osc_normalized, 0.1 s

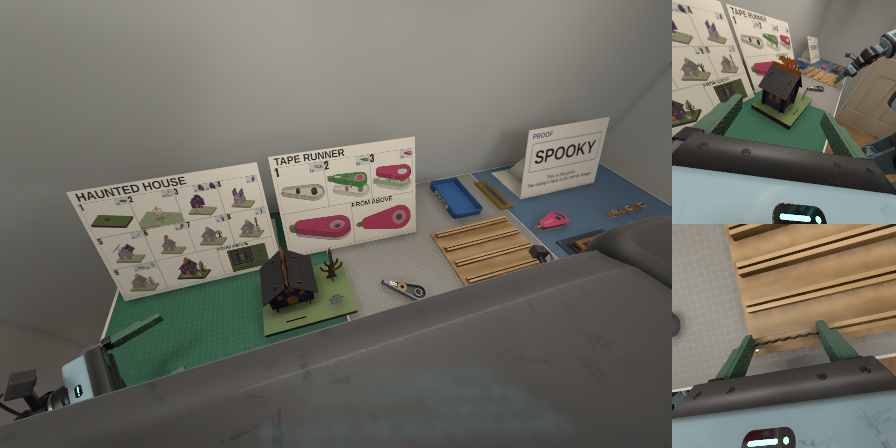R 241 -512 29, 45 -1 -89, 0 -100 0, 85. L 286 238 160, 45 -88 -14, -89 -46 -1, 109. Base. Camera 95 -22 624, 62 -18 -76, -28 -96 0

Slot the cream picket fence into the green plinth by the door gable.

[0.001, 0.000, 0.069, 0.000, 0.000, 0.000, -0.36, 0.000, 0.000, 0.000, 0.000, 0.000, 0.000, -0.99, 0.000, 0.000, 0.000]
